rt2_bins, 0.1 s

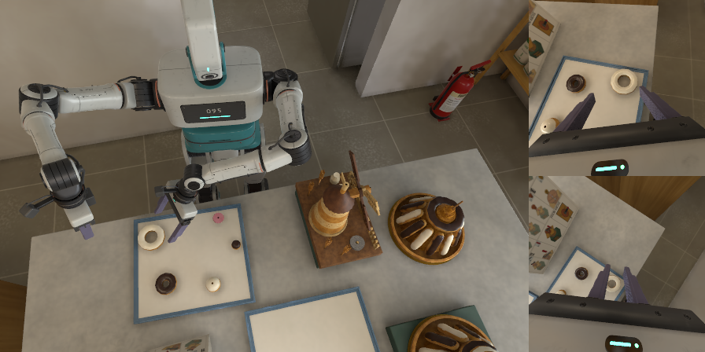R 503 -364 314, 13 -22 -97, -87 -50 0, 32. L 445 -195 126, 23 -51 -83, -91 -42 1, 105. Base. Camera 833 80 1204, -45 6 -89, 10 99 2

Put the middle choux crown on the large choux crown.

0 128 128 128 128 128 128 192 128 116 117 127 128 120 46 128 128 128
